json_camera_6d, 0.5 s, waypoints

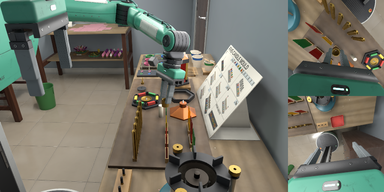R -158 -39 401, 3 89 46, -7 46 -89, 110. L 79 9 853, -14 93 35, -47 -37 80, 27. Base. Camera 575, -3 -89 -45
{"right": {"position": [-0.158, -0.039, 0.401], "rotation": [0.997, 0.003, -0.078, -0.071, 0.456, -0.887], "gripper": 0.110}, "left": {"position": [0.079, 0.009, 0.853], "rotation": [-0.872, 0.056, -0.487, -0.471, -0.372, 0.800], "gripper": 0.027}, "base": [0.000, 0.000, 0.000]}

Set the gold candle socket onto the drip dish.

{"right": {"position": [-0.159, -0.039, 0.401], "rotation": [0.997, 0.003, -0.078, -0.071, 0.455, -0.888], "gripper": 0.110}, "left": {"position": [0.042, -0.049, 0.976], "rotation": [-0.247, 0.250, -0.936, -0.969, -0.069, 0.237], "gripper": 0.000}, "base": [0.000, 0.000, 0.000]}
